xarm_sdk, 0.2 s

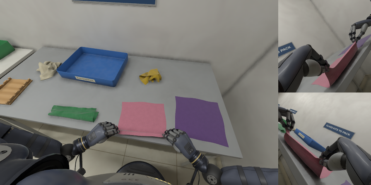R 319 -89 65, 51 60 -61, 40 46 79, 0, tips 15 40 125, 22 52 126, 4 51 127, -13 47 122, -28 48 109. L 295 161 66, 53 -59 -61, -41 45 -79, 0, tips 14 -42 125, 20 -50 126, 3 -50 127, -12 -47 122, -28 -48 109. Base. Head 10 52. Camera 124 13 642, 61 11 -79, 17 -98 0
right.set_servo_cartesian([319.3, -88.5, 65.0, 127.7, -0.1, 139.4])
right.set_gripper_position(0)
right.move_thumb(14.8, 40.4, 125.0)
right.move_index(21.7, 51.8, 125.9)
right.move_middle(4.3, 50.9, 127.1)
right.move_ring(-12.5, 47.3, 122.0)
right.move_little(-28.0, 48.5, 109.4)
left.set_servo_cartesian([295.1, 160.6, 66.1, -127.7, -0.2, -137.8])
left.set_gripper_position(0)
left.move_thumb(13.6, -42.2, 125.4)
left.move_index(20.1, -50.3, 125.6)
left.move_middle(3.2, -49.9, 126.7)
left.move_ring(-12.4, -47.0, 121.6)
left.move_little(-27.7, -48.5, 108.8)
base.move(0.0, 0.0, 0.0)
head.move(10.0, 52.1)

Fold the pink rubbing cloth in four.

right.set_servo_cartesian([334.4, -86.7, 76.5, 134.1, -0.1, 138.9])
right.move_thumb(16.6, 60.6, 116.6)
right.move_index(20.2, 40.4, 121.2)
right.move_middle(4.8, 42.3, 122.7)
left.set_servo_cartesian([309.9, 161.4, 77.6, -134.2, -0.1, -136.2])
left.move_thumb(17.1, -64.3, 117.1)
left.move_index(19.5, -38.0, 120.7)
left.move_middle(4.4, -42.0, 122.9)
left.move_ring(-12.4, -47.4, 121.6)
head.move(10.1, 52.1)
